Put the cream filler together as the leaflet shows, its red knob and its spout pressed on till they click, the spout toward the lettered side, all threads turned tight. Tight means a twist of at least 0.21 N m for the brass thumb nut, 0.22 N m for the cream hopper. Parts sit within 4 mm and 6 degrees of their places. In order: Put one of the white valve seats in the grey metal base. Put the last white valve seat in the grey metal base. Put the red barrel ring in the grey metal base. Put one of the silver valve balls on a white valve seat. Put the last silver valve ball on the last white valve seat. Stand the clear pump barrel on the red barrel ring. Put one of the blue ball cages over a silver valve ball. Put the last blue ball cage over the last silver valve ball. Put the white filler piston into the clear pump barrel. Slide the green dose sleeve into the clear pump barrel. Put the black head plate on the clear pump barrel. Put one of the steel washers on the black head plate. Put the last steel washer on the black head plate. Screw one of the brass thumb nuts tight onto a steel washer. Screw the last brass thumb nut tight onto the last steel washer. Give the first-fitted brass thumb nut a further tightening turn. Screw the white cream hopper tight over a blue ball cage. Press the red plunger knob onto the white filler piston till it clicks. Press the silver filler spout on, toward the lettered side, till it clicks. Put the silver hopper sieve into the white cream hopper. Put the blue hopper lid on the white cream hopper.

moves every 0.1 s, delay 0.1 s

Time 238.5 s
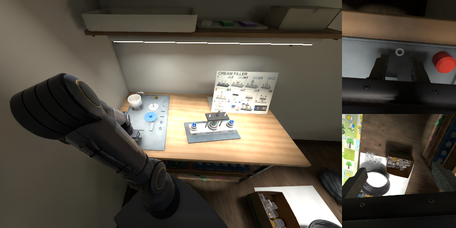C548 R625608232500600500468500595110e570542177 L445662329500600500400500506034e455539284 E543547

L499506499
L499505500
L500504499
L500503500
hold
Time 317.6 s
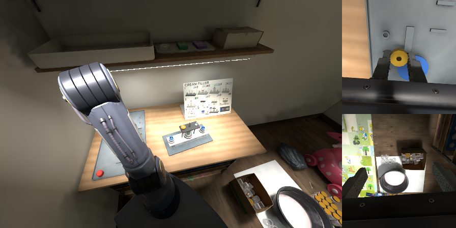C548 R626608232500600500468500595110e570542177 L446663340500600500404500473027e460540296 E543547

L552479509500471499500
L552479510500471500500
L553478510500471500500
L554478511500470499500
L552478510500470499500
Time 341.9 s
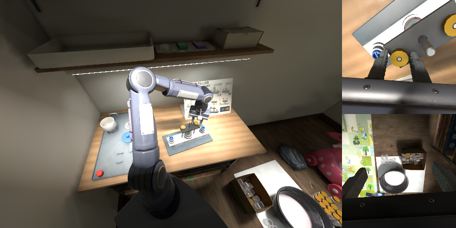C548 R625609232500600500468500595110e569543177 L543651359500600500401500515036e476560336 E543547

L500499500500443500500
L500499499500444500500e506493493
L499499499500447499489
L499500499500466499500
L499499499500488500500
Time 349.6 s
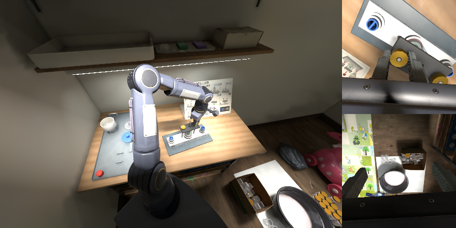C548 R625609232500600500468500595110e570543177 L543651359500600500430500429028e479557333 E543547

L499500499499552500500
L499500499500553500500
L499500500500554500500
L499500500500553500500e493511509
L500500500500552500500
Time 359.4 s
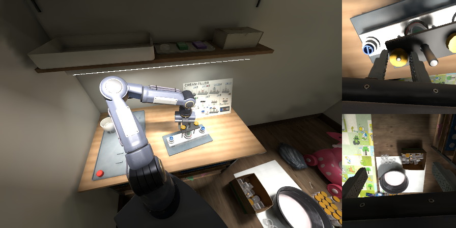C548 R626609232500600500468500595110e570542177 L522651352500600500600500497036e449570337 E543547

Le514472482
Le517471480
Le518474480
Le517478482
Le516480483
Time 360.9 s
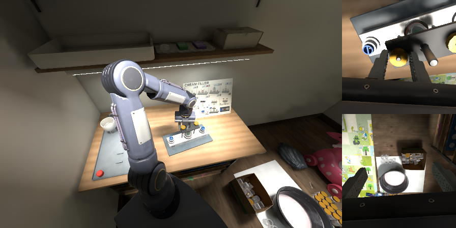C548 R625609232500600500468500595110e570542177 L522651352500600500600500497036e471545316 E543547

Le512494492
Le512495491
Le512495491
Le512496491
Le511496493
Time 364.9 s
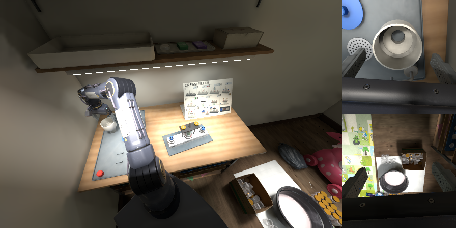C548 R626609232500600500468500595110e570542177 L389658375501600500400501508110e453571340 E543547

hold
hold
L501499499
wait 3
L501504497
L502510496
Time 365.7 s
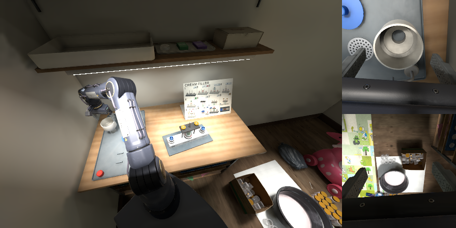C548 R626609232500600500468500595110e570542177 L389658375500600500400500508110e453571340 E543547

L502515496
L501516497
L501513498
L501508499
L500503499
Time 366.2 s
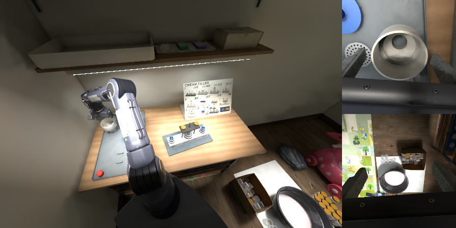C548 R626609232500600500468500595110e570542177 L390665373501600500400501508110e453573341 E543547

hold
hold
L500499499500500501479
hold
hold
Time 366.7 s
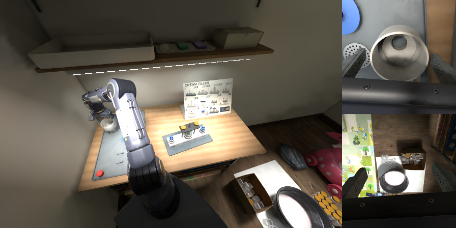C548 R626609232500600500468500595110e570542177 L390666373500600500400500508110e453573342 E543547

hold
hold
hold
L500499499501500500497
hold
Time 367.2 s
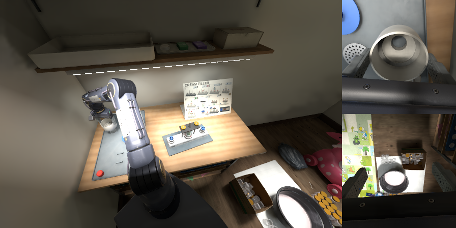C548 R626609232500600500468500595110e570542177 L390666373500600500400500508091e453573342 E543547

hold
hold
Le497499498
Le492495493
Le488492489
Le487492488
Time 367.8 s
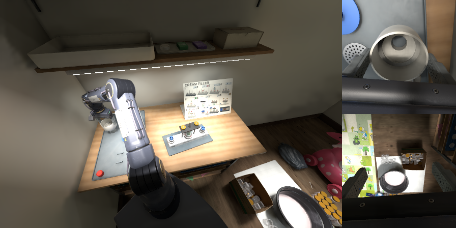C548 R626609232500600500468500595110e570542177 L390666373500600500400500508091e450571339 E543547

Le487493487
Le487494488
hold
hold
L501499500
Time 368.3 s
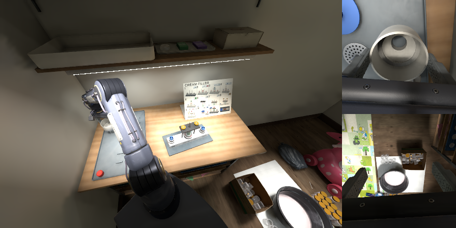C548 R626609232500600500468500595110e570542177 L390666373500600500400500508091e446569335 E543547

L501499500500500500500
hold
hold
L500492499
L501483499
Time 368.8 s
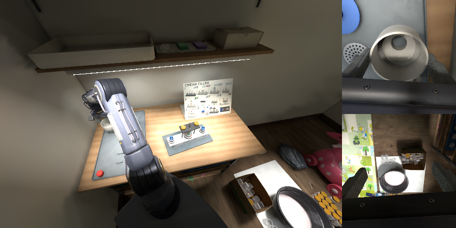C548 R626609232500600500468500595110e570542177 L390666374500600500400500508091e446568334 E543547

L507477497500499500500
L516477494500497500500
L530479491500490499500
L540482488500481500500
L547485486500474500500
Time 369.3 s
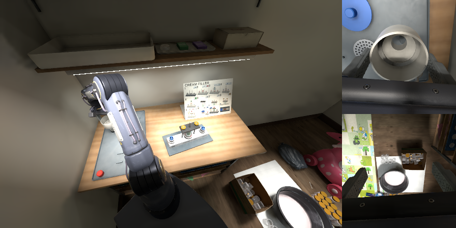C548 R626609232500600500468500595110e570542177 L399656371500600500400500498091e454558328 E543547

L551486485500469500500
L553487484500466499500
L553488484500466499500
L551489484500466499500
L551489485500466500500
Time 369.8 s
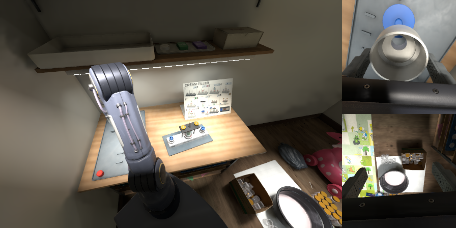C548 R626609232500600500468500595110e570542177 L425649364500600501416500445091e463544310 E543547

L551490485499466500500
L552490486500466499500
L552492487500465499500
L552493487500465499500
L552494488500466500500
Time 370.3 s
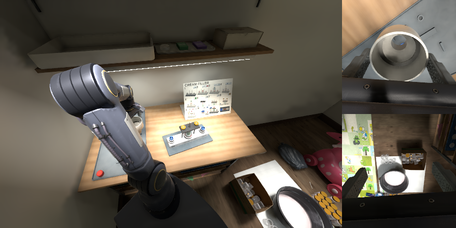C548 R626609232500600500468500595110e570542177 L452645357500600500463500407091e457540293 E543547

L553494488500465500500
L553494488500465499500
L552495488500466499500
L553495488500466499500
L553496488500466499500
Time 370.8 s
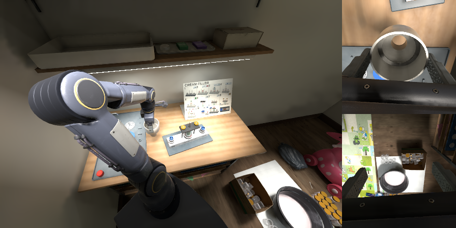C548 R626609232500600500468500595110e570542177 L479642350499600501522501402091e455540290 E543547

L550497489500472499500
L545499490500480499500
L534501492500489500500
L523503494500495500500
L512502497
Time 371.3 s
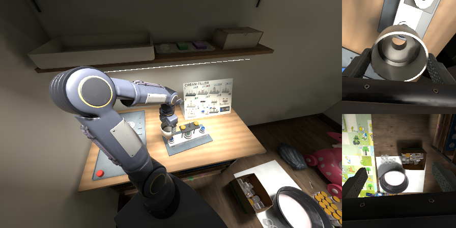C548 R625609232500600500468500595110e570542177 L501642345499600501556501417091e459540296 E543547

hold
L500499499500500499500
hold
hold
L499501500
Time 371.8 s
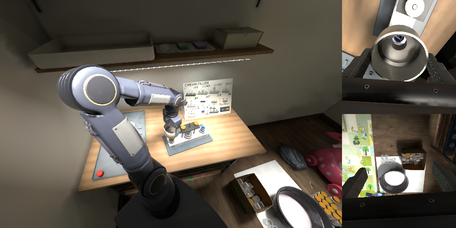C548 R626609232500600500468500595110e570542177 L504643345500600501557500418091e459540297 E543547

L499504500
L499505500
L499505500
L499505500
L500506500
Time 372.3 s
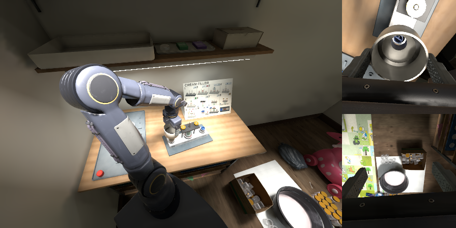C548 R626609232500600500468500595110e570542177 L504645345500600500557500418091e461540298 E543547

L500505499
L499505499
L499505499
L499505499
L499505500
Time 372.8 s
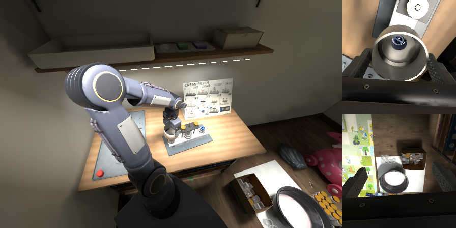C548 R626609232500600500468500595110e570542177 L504648345500600500557500418091e462540300 E543547

L499506500
L500506499
L500504499
L500499499
hold
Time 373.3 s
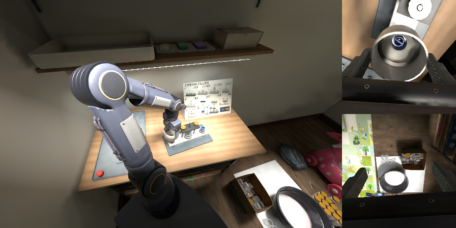C548 R626609232500600500468500595110e570542177 L503650345500600500557500418091e463541301 E543547

hold
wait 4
L500499498500503500500
L500499498500522500500
L500499498500544500500
L500499499500556500500
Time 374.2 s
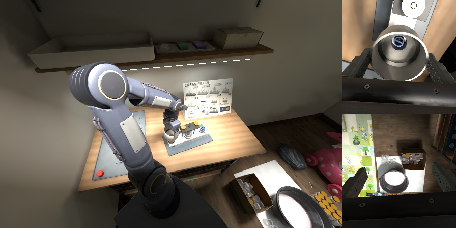C548 R626609232500600500468500595110e570542177 L503650345500600500529500404091e463541301 E543547

L500499499500557500500
L500499499500559500500
L500499499500557500500
L500499499500557500500
L500499499500558500500
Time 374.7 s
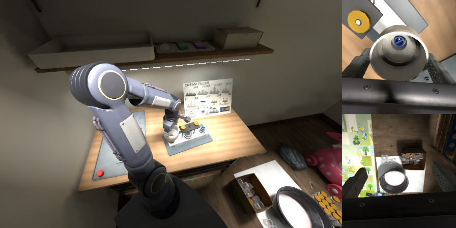C548 R626609232500600500468500595110e570542177 L503650345500600500433500426091e463541301 E543547

L500499500500557500500
L500499500500557500500
L500499500500557500500
L500499500500558500500
L501499500500557500500
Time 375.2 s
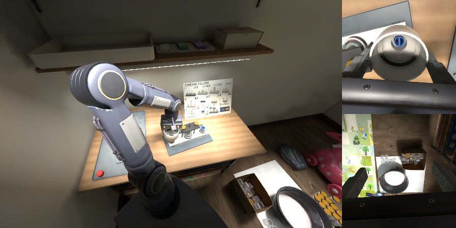C548 R626609232500600500468500595110e570542177 L503650345500600500402500518091e463541301 E543547

L501499500500558500500
L501499500500558500500
L501499500500556500500
L501499500500557500500
L502499500500558500500
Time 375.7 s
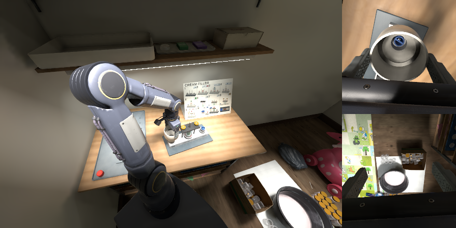C548 R626609232500600500468500595110e570542177 L503651345500600500464500593091e463541302 E543547

L502499499500558499500
L502499499500557499500
L502499499500558499500
L502499499500557500500
L502499499500557500500
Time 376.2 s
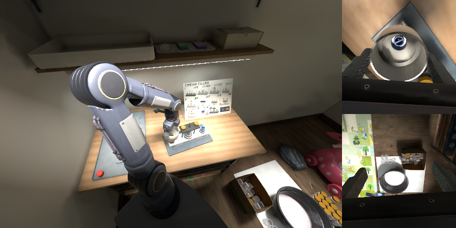C548 R626609232500600500468500595110e570542177 L503651345500600500561500579091e463541302 E543547

L501499498500558499500
L501499498500557499500
L501499498500558500500
L501499498500557500500
L501499498500555500500
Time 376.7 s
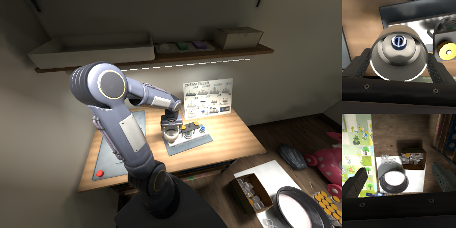C548 R626609232500600500468500595110e570542177 L503651345500600500599500488091e462541302 E543547

L501499498500536500500
L501499498500519500500
L500499498500508500500
L500499498500505500500
L500499498500505500500
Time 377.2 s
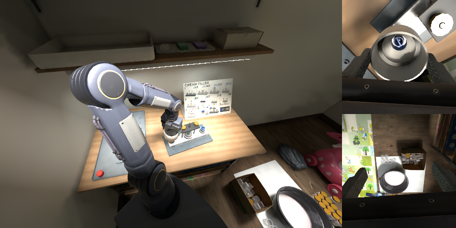C548 R626609232500600500468500595110e570542177 L503651345500600500588500452091e462541302 E543547

L500499498500505500500
L500499498500505500500
L500499498500505500500
L500499498500505500500
L500499498500505500500
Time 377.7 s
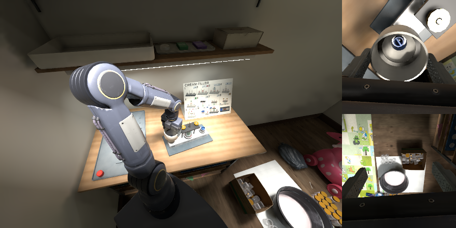C548 R626609232500600500468500595110e570542177 L503651345500600500583500444091e462541302 E543547

L500500498499504500500
L500500498499505500500e496502504
L500500498499505500500e492504505
L500500498500505500500e490505505
L500500498500505500500e489505506
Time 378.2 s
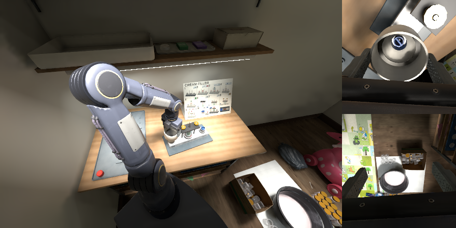C548 R626609232500600500468500595110e570542177 L503651345500600500577500437091e460542303 E543547

L500501497499505500500e489506508
L500500498499505500500e488507508
L500500498500505499500e486508508
L500500498500505499500e486507507
L500500498500505500500e488507507
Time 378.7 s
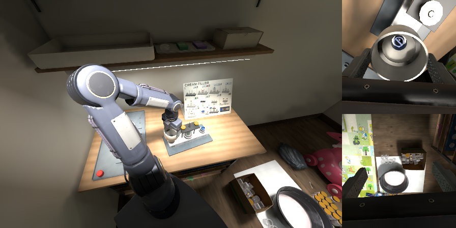C548 R626609232500600500468500595110e570542177 L503651345500600500571500430091e454545307 E543547

L500499498500505500500e490507507
L500499498500504500506e492506505
Le496503503
hold
hold
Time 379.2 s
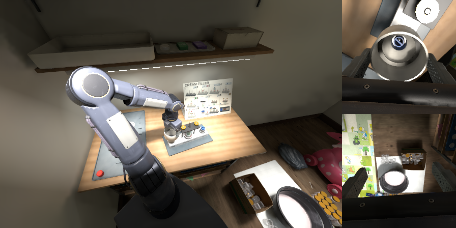C548 R626609232500600500468500595110e570542177 L503651345500600500567500426091e450548309 E543547

hold
L500500499500500500500
L499500500
hold
hold
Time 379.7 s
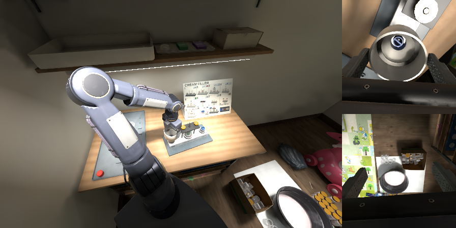C548 R626609232500600500468500595110e570542177 L503651345500600500567500425097e450548309 E543547

hold
hold
hold
L499500500
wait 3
L499499499500479500500
L499499499500458500500
L500499499500449500500
L500500499500448500500
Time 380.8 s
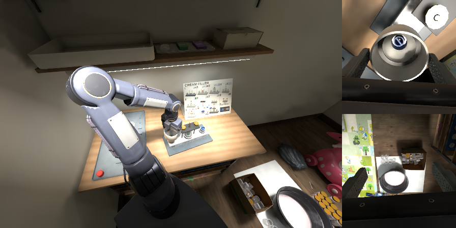C548 R626609232500600500468500595110e570542177 L503651345500600500589500455097e453546308 E543547

L500500500500447500500
L499499500500447500500
L499499500500447500500
L499500499500446500500
L500500499500448500500
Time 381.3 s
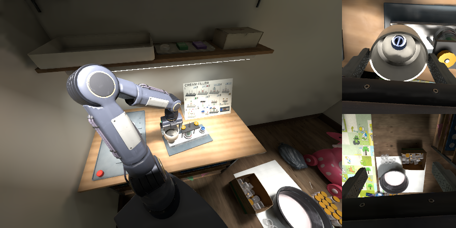C548 R626609232500600500468500595110e570542177 L503651345500600500589500546097e455544306 E543547

L500499499500447500500
L499499499500448500500
L499500499500446500500
L499500499500448500500
L500499500500448500500e499501501
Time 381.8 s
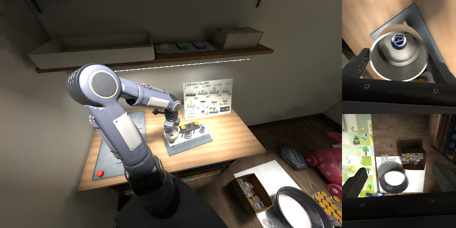C548 R626609232500600500468500595110e570542177 L503651345500600500514500599097e457543305 E543547

L500499500500448500500
L499500500500447500500
L500500499500447500500
L500500499500452500493
L499499499500468500500
